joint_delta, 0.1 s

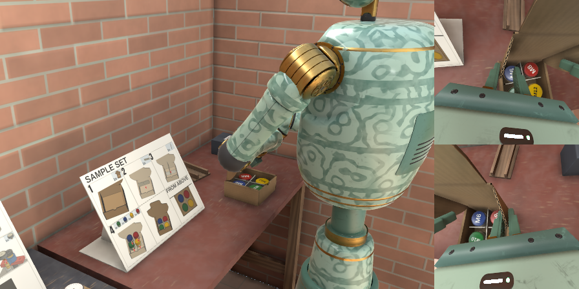R joints 71 35 -120 93 14 -36 -81, 496 -129 138, 59 34 -73, 51 -86 0, 9. L joints 36 13 -79 90 20 -89 -74, 451 12 137, 68 -1 -74, -2 -100 0, 28. Torso joints 487. Base. Camera -507 1050 784, 67 -65 -37, -69 -72 1

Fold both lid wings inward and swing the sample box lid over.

R501500499500501500500497 L500502500502499505501512 B500500500
